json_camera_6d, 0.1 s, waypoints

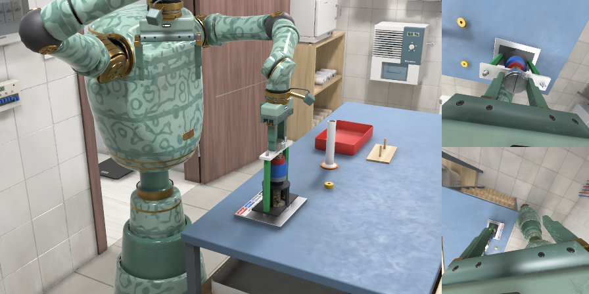R -110 -159 1175, 2 93 37, -100 3 -2, 110. L 153 -10 1494, 2 93 37, -51 33 -80, 46. Base. Camera 753, -2 -93 -37
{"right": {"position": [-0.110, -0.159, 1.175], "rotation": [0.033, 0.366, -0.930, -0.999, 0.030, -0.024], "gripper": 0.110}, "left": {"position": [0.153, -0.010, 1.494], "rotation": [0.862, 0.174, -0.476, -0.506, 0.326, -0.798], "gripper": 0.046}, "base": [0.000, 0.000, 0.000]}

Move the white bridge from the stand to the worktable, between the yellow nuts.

{"right": {"position": [-0.110, -0.159, 1.175], "rotation": [0.046, 0.368, -0.929, -0.999, 0.034, -0.036], "gripper": 0.110}, "left": {"position": [0.154, -0.035, 1.484], "rotation": [0.864, 0.168, -0.474, -0.503, 0.325, -0.801], "gripper": 0.037}, "base": [0.000, 0.000, 0.000]}
